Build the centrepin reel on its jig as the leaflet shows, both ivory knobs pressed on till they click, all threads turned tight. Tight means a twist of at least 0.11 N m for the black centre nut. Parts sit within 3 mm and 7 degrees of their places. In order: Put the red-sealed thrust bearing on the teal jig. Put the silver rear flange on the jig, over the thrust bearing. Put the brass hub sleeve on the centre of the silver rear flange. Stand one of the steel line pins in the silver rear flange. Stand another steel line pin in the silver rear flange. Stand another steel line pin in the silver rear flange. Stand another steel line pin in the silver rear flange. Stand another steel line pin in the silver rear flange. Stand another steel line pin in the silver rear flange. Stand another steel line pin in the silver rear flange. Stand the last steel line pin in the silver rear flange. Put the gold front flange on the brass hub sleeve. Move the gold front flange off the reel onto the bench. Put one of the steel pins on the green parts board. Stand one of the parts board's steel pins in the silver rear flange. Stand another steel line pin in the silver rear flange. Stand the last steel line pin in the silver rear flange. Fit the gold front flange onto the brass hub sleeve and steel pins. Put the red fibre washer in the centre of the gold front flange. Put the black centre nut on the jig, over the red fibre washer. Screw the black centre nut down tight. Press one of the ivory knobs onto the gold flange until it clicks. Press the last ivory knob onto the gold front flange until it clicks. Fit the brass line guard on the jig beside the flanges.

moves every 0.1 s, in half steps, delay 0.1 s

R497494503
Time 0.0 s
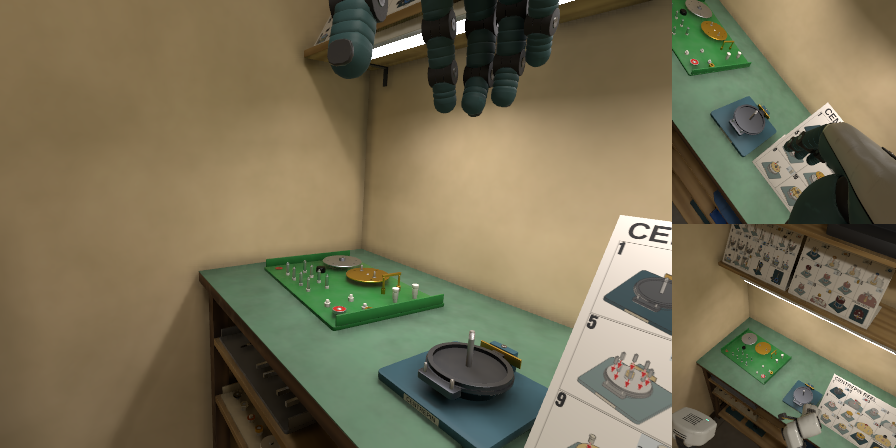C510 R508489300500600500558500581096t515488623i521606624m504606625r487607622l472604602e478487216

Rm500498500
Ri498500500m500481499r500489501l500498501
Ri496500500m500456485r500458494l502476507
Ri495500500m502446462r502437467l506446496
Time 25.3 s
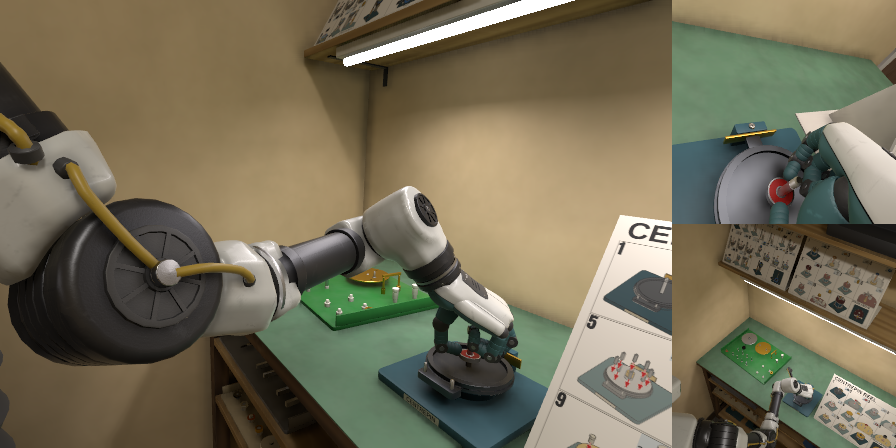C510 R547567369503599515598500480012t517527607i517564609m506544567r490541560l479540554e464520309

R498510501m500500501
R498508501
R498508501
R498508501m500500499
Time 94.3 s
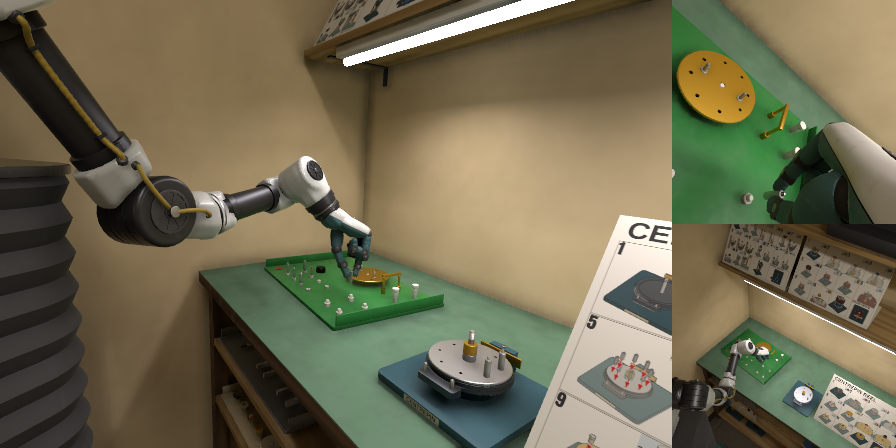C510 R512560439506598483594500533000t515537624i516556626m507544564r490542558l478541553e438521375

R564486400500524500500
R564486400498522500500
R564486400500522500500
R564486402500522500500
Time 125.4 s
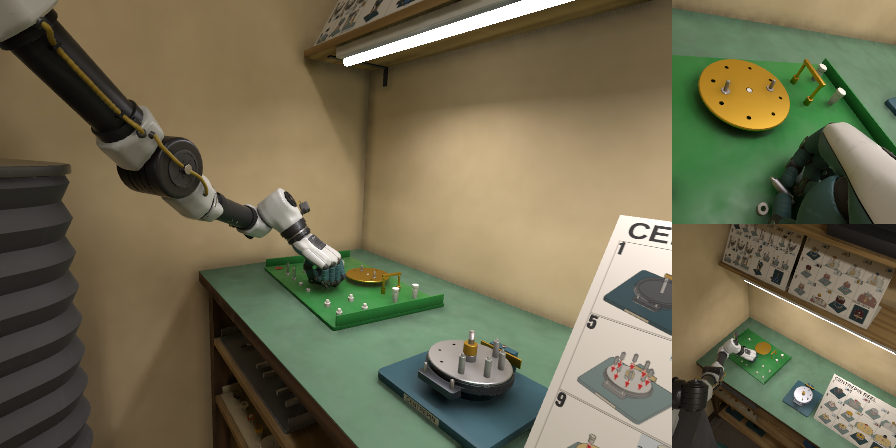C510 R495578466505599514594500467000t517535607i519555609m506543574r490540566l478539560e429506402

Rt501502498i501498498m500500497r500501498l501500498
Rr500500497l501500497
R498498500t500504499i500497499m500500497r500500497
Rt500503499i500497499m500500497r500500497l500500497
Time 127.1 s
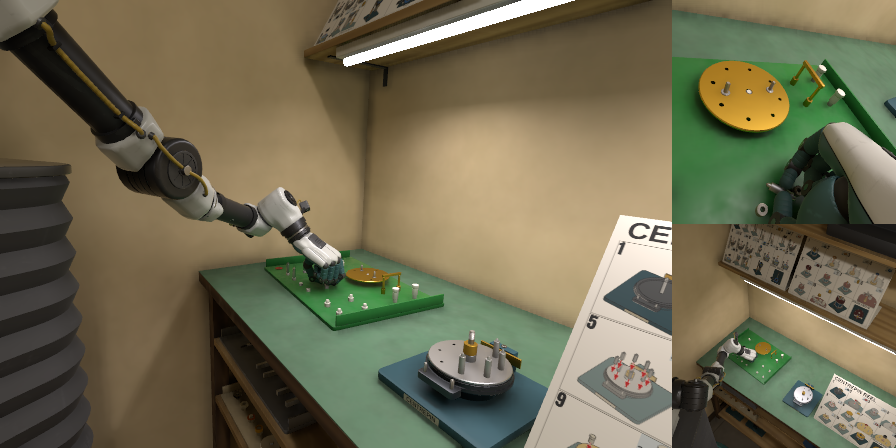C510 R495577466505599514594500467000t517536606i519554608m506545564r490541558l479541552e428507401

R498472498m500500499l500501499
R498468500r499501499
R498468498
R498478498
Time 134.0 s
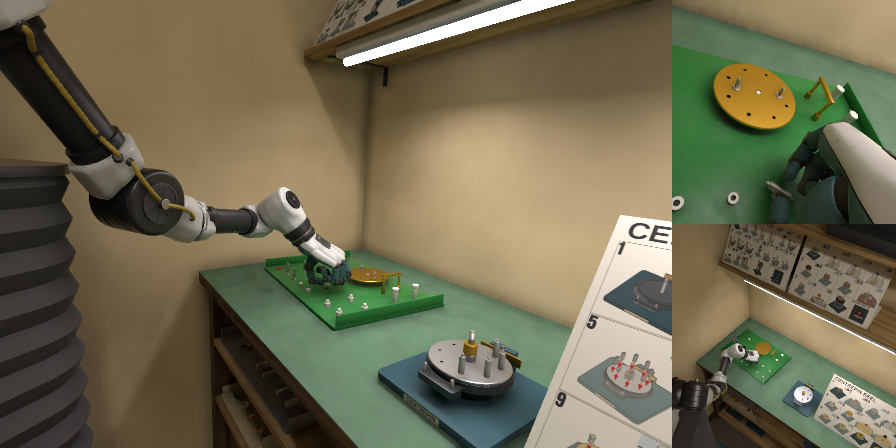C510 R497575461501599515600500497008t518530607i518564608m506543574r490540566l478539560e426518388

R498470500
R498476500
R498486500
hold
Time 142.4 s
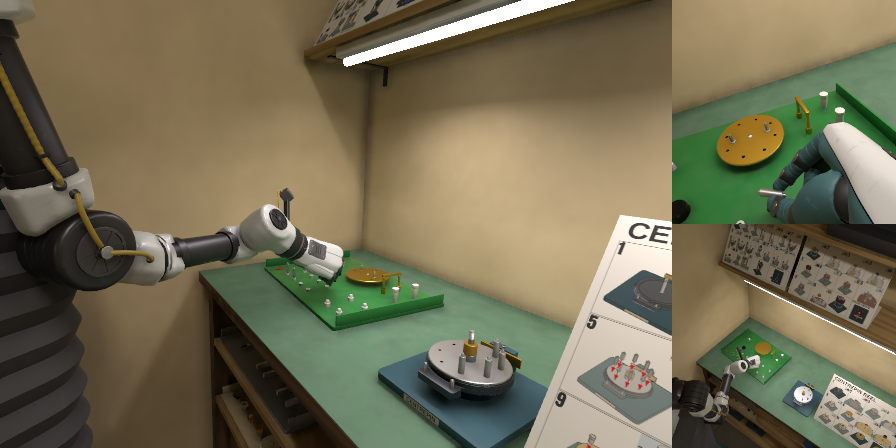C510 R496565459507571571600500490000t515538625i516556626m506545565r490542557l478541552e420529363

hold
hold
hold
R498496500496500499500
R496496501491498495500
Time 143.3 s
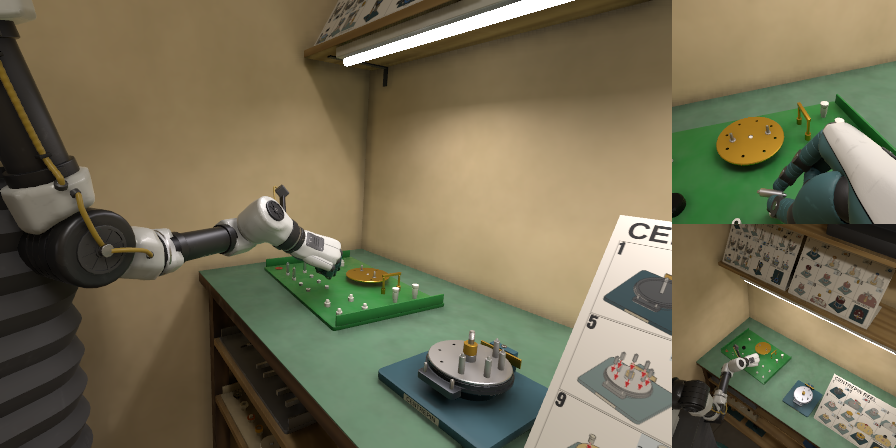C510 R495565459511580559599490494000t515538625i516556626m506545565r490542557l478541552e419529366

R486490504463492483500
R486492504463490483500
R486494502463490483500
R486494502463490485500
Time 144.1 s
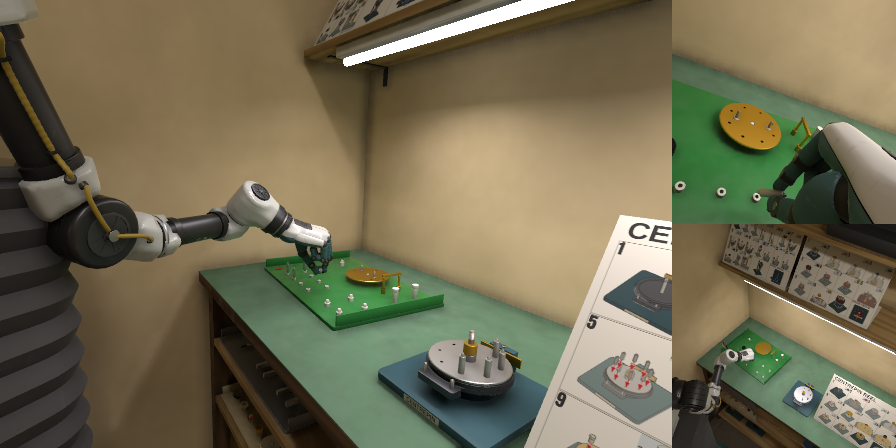C510 R491564458525596516595473517000t515538625i516556626m506545565r490542557l478541552e414525378

R486494502462490489500
R486496502462490489500
R488494504462490489500
R486496502460490492500
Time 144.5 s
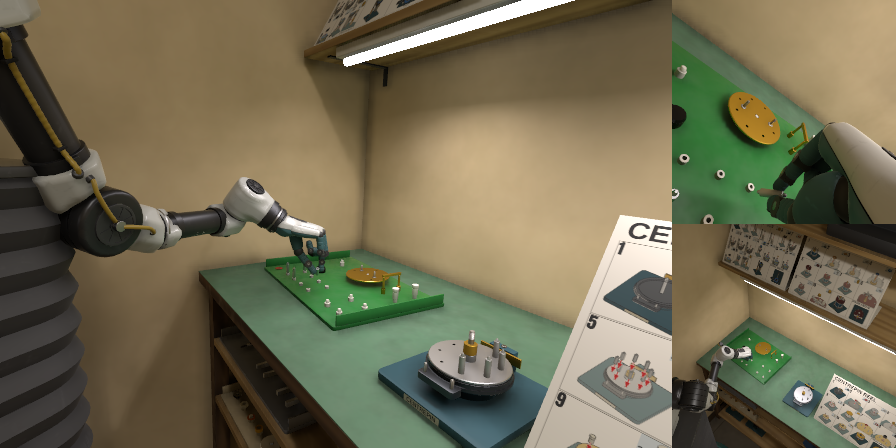C510 R489563458531595493591472531000t515538625i516556626m506545565r490542557l478541552e413523383

R486496502460490492500
R486496502461490494500i502491497
R486498502461490494500
R488498502461492494500
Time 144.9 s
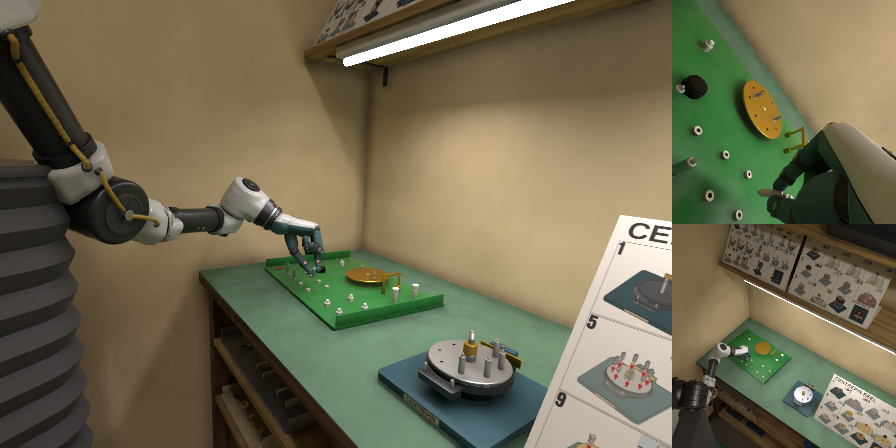C510 R487563458537588471587478543000t515538625i517556626m506545565r490542557l478541552e413519389

R486500502461492494500
R488502502461492496500
R488506502463492497500
R488510502467494499500
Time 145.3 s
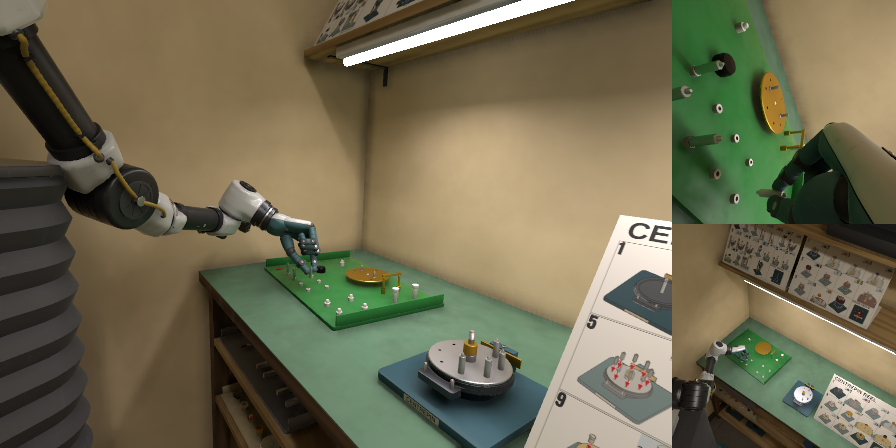C510 R486564457542576451584488553000t515538625i517556626m506545565r490542557l478541552e415515395

R490516501478496499500
R494522499
R498516498
hold
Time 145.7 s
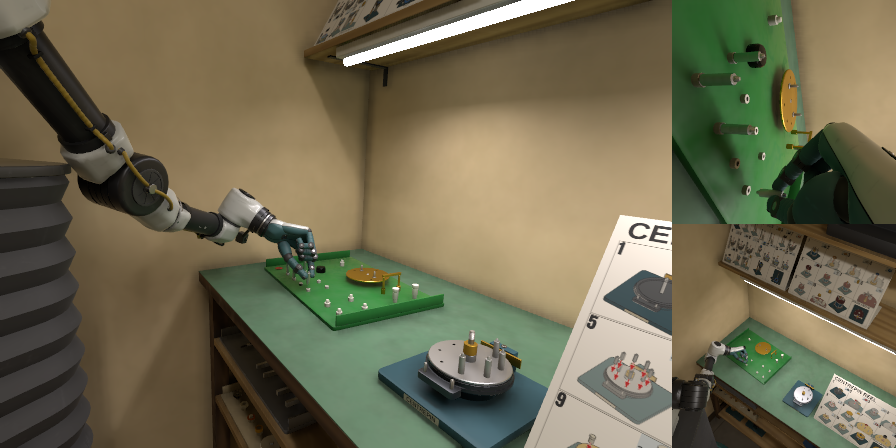C510 R485568457543571444583493555000t515538625i517556626m506545565r490542557l478541552e416512399

hold
hold
R498498500
R498502500
R500504498
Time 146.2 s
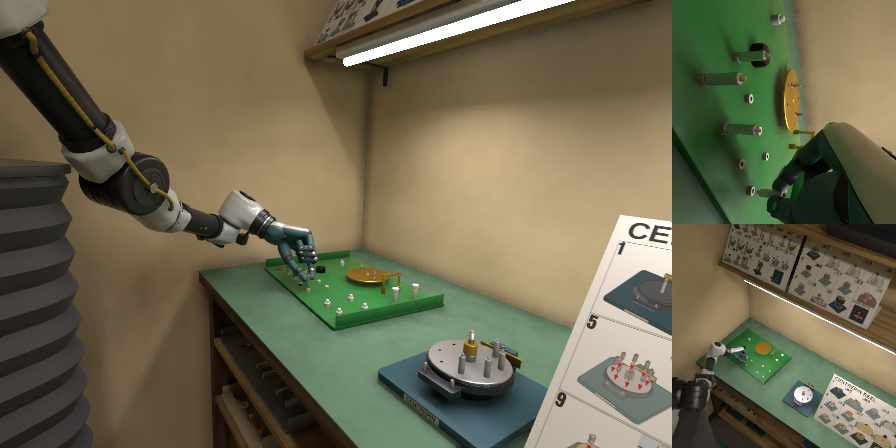C510 R485568457543571444583493555000t515538625i517556626m506545565r490542557l478541552e417512399

R498504498
R498502498t502508498
hold
hold
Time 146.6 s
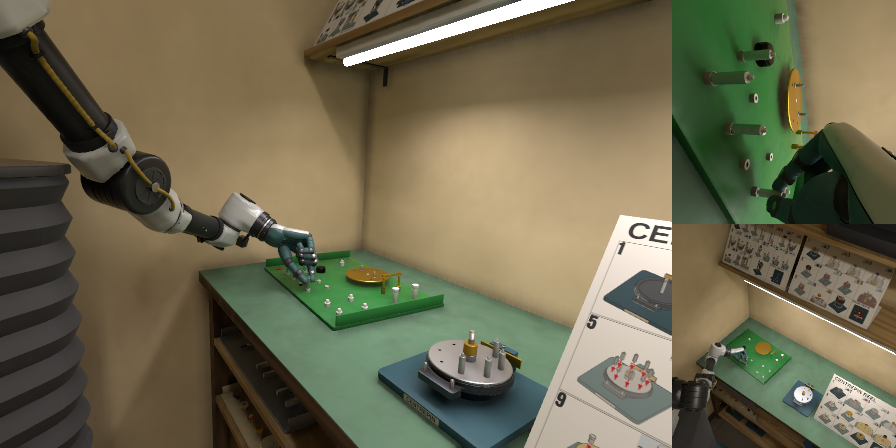C510 R485569457543571444583493555000t516537625i517556626m506545565r490542557l478541552e417511399

hold
R498498498
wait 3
R498498498
R498500500
hold
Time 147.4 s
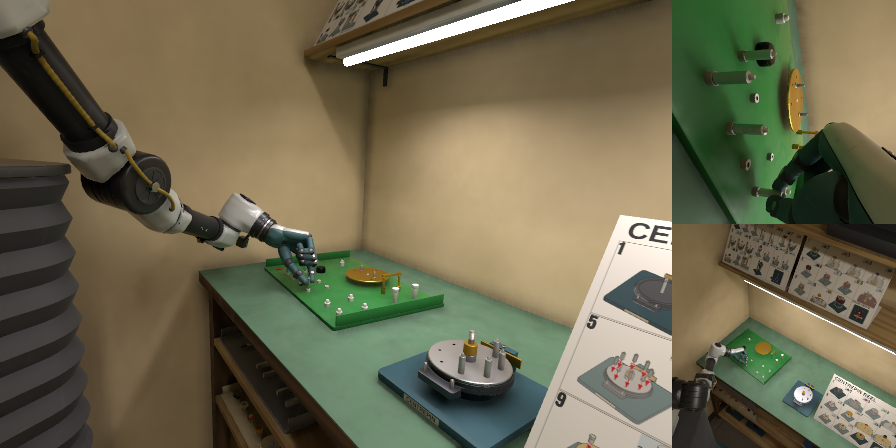C510 R485570457543571444583493555000t516537625i517556626m506545565r490542557l478541552e417511399

hold
hold
Rt501504499i500496499
Rt501500500i500499500
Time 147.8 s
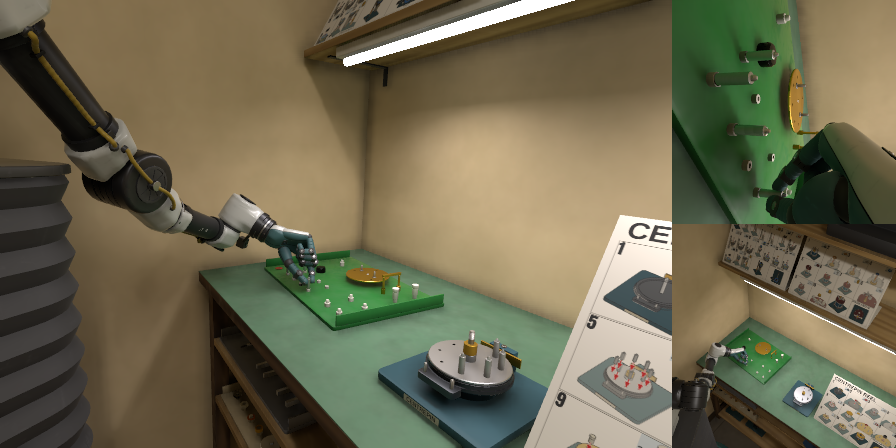C510 R485570457543571444583493555000t516537625i517556626m506545565r490542557l478541552e417511400

Rt500498500i500502500
Rt500496500i500504500
Rt500492499i499508499m500500502r500500502l500500502
Rt500494499m500501504l501498503
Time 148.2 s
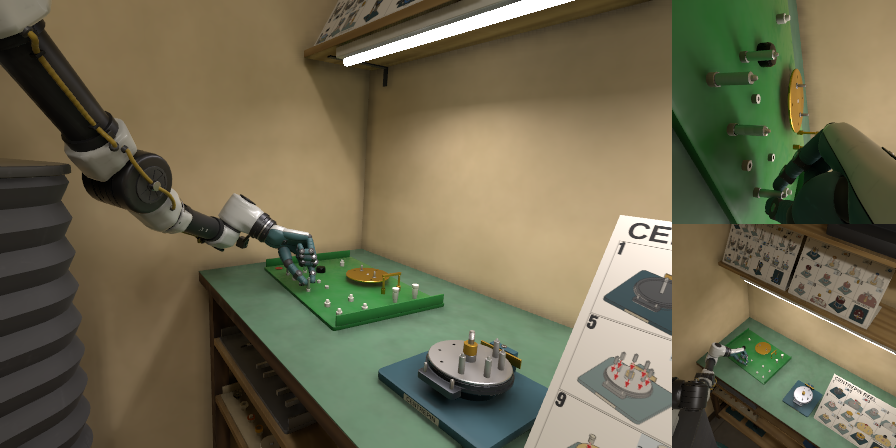C510 R485570457543571444583493555003t516534625i517559626m506545565r490542557l478541552e417511400

Rt500497500i499504500m500501504r500497504l500499502
Ri499501500m500499506r500497504l501498503
Rr500498504l501498503
Ri500499500m500499504
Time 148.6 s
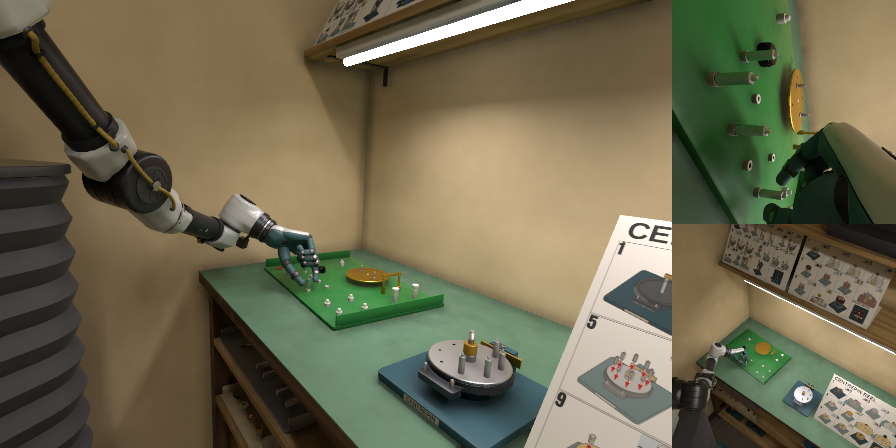C510 R485570457543571444583493555010t516529625i515564626m507544571r490539562l479539556e417511400

Rt499501500i500499500r500500502l500500502
hold
Rr500501501
Rr500501501l500501501
R498490498
R498480498
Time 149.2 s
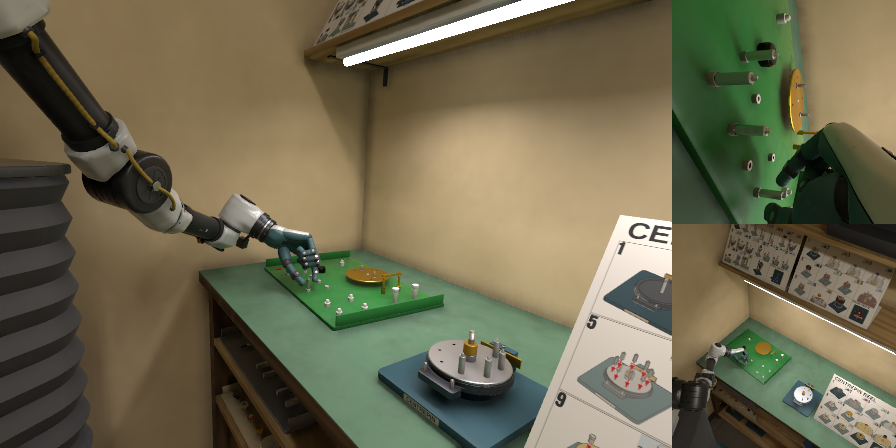C510 R485570457543571444583493555008t515530625i515563626m507544574r491540565l479539559e417511399

R496468499
R496460499
R498462498
R498472498
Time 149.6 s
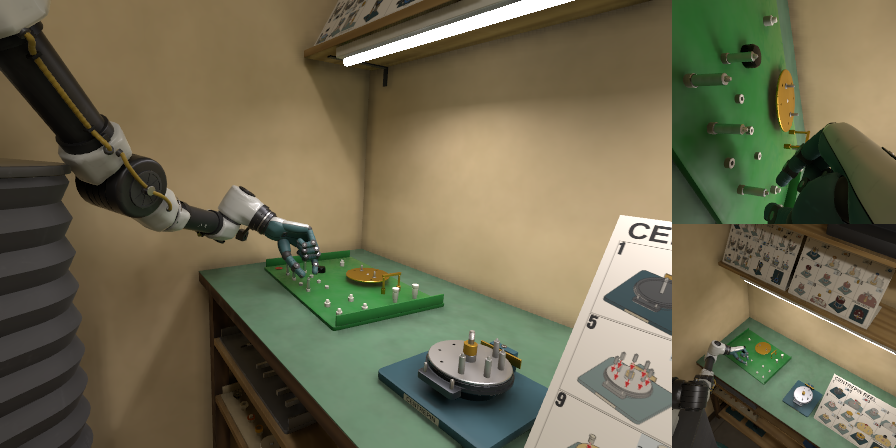C510 R485564457543571445583493555008t515530625i515563626m507544574r491540566l479539560e415513398

hold
R498492500
hold
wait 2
R498494498502500502500
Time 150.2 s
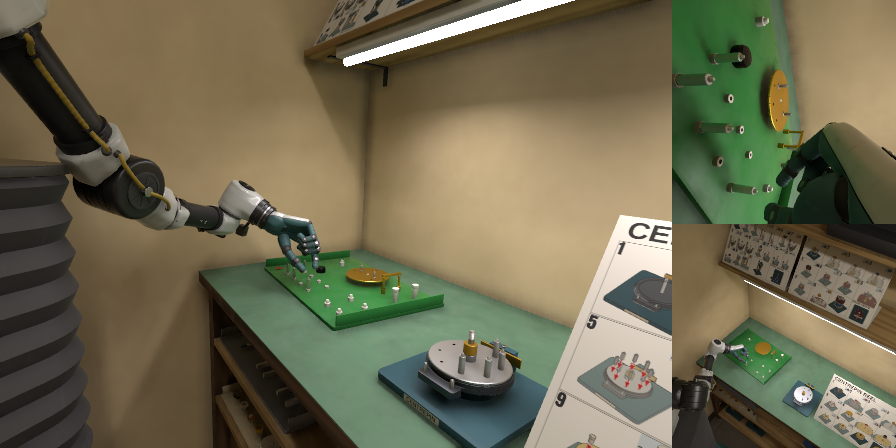C510 R485562457543571444583493555008t515530625i515563626m507544574r491540566l479539560e415513398

R500492498507500507500
R499490496516500514500
R501488494523498519500
R501486492528498524500
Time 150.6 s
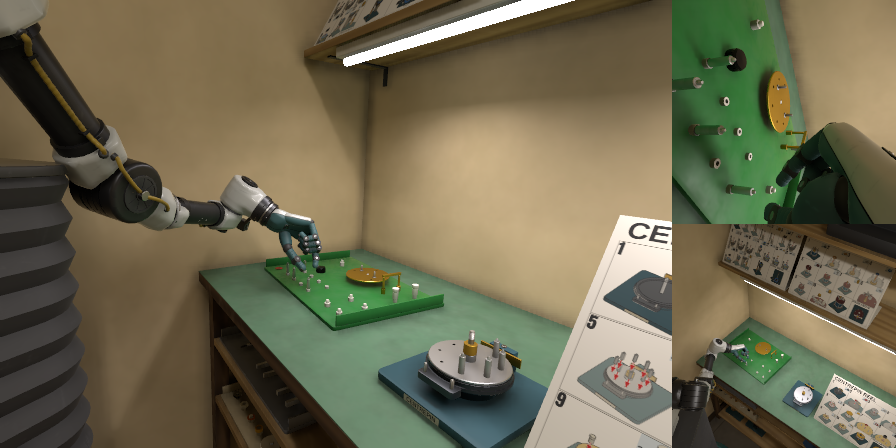C510 R485561457537579451583495555008t515530625i515563626m507544574r491540566l479539560e414516395

R501482494530498526500
R501484494532498528500
R501488494532498526500
R503492493530500526500
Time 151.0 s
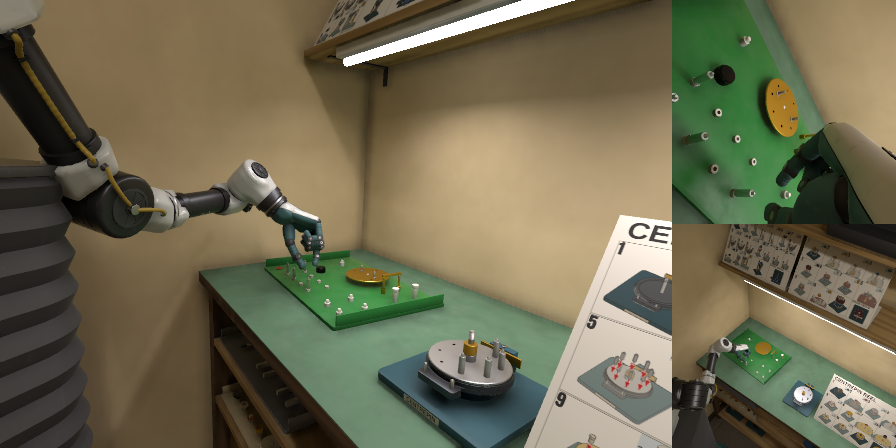C510 R485560457522593470583498555008t515530625i515563626m507544574r491540566l479539560e415520388

R501498494528500522500
R501510496518500515500
R497520496
R498516498502500502500
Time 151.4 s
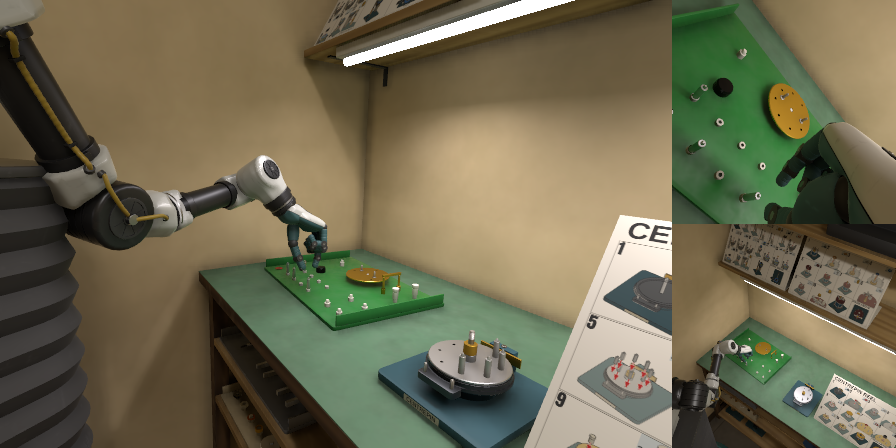C510 R485562457511598483583500555008t515530625i515563626m507544574r491540566l479539560e417522384

hold
hold
hold
R498502500
R498510500
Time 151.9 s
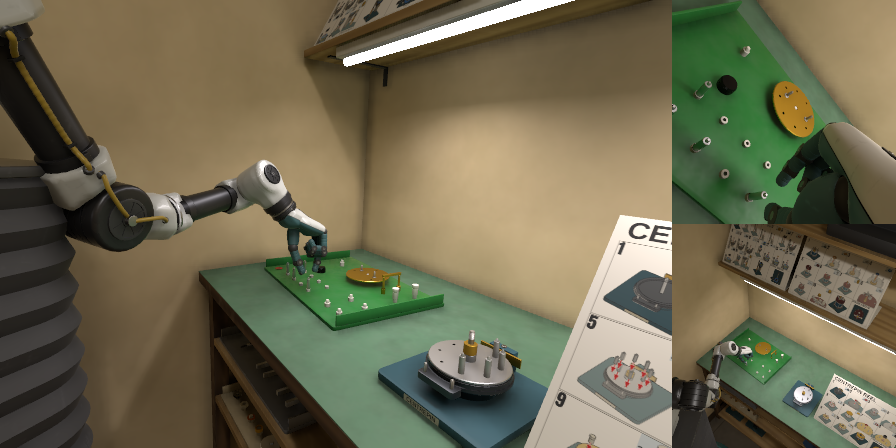C510 R485563456511598483583500555008t515530625i515563626m507544574r491540566l479539560e417522384

R498520500
R500524498
R498522498
R498516498
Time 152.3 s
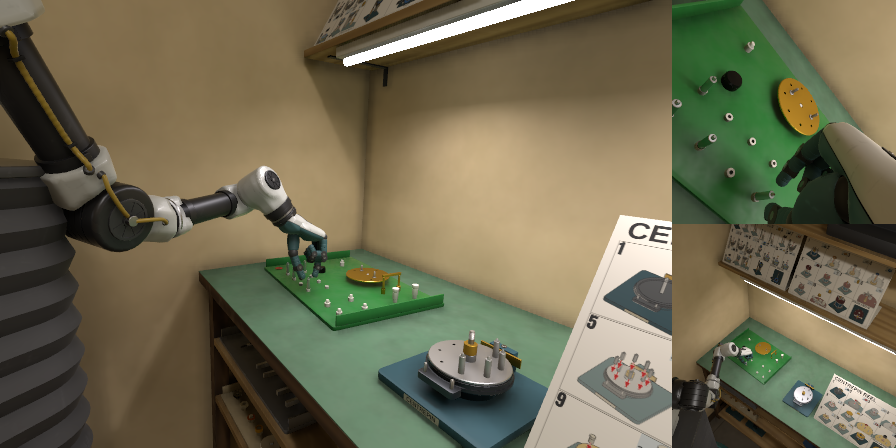C510 R486567456511598483583500555008t515530625i515563626m507544574r491540566l479539560e417522383

R498508500
hold
R498496500
Rt500507500i500494500
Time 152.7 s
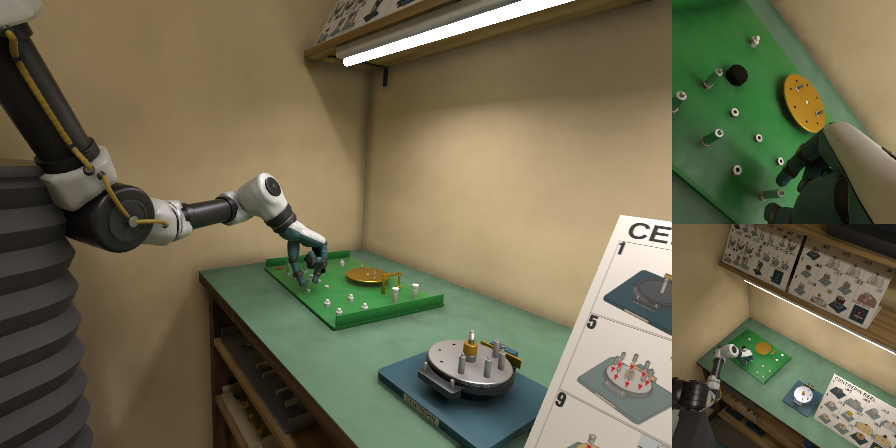C510 R486569456511598483583500555008t515530625i515563626m507544574r491540566l479539560e417522383

hold
Rt500507500i501494500
Rt500506500i501494500
Rt500503500
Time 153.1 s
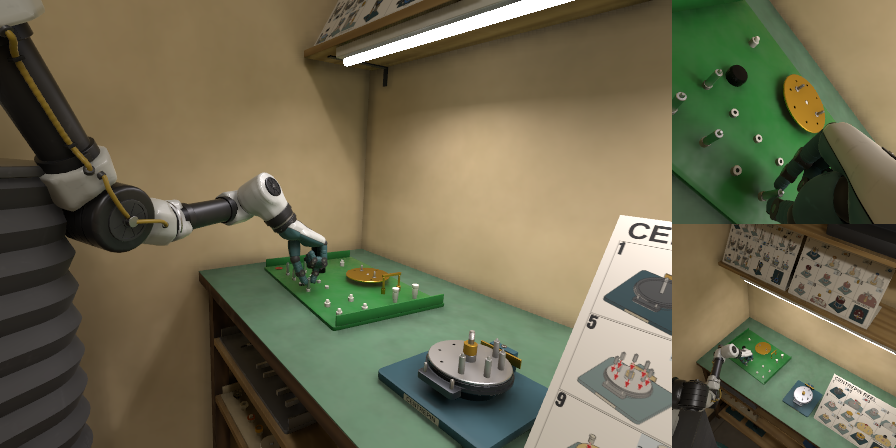C510 R486569456511598483583500555000t515537625i516558626m507544574r491540566l479539560e417522383

Rt501505498i501494498
Rt501509496i501492496m500500497r500500497l500500497
Rl501500497
Rt501511497i501490497m500500497r500500497
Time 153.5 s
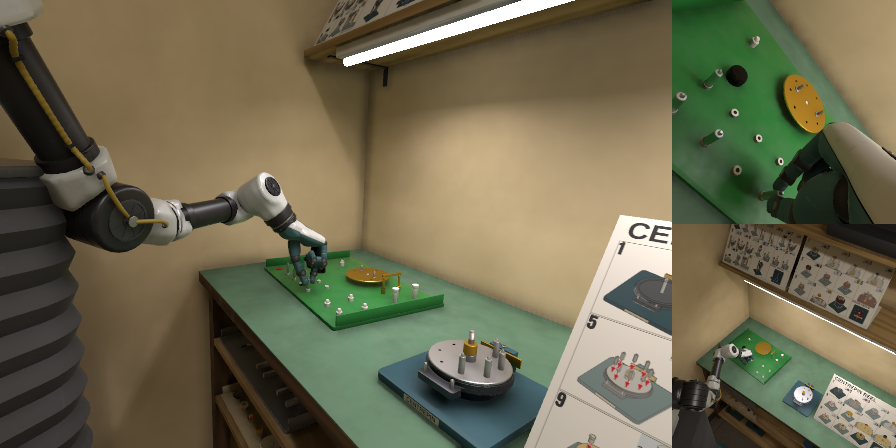C510 R485569456511598483583500555000t515538625i516556626m507544572r491540564l479539558e417522383

Rm500500497r500500497l501501498
Rm500500497l500500498
Rm500500497r499500497l500500498
R498490498m500500497l500500498
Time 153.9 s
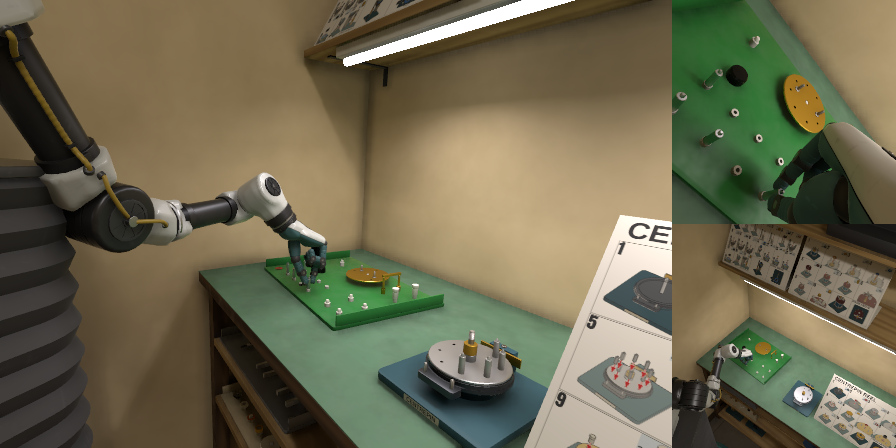C510 R485569456511598483583500555000t515539625i516556626m507544568r491540561l479540555e417522383

R498478498
R510464486502502500500i502490497m500501498r500501499l500501498
R531458463502508500500
R555462433500512500500
